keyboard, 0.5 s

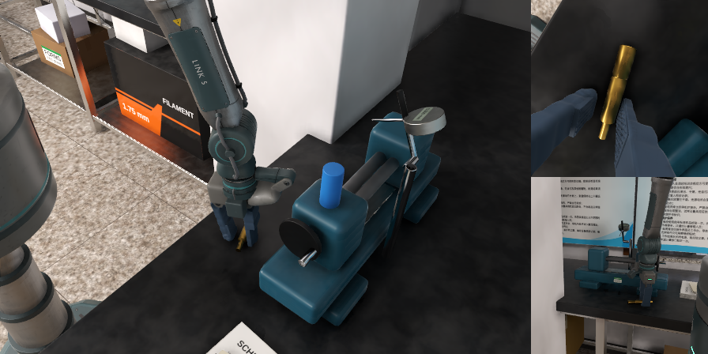R -33 717 603, 8 100 -2, 95 -8 -29, 29. Camera 1579, 0 68 74, 100 0 0

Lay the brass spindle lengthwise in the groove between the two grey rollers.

> r2 x29
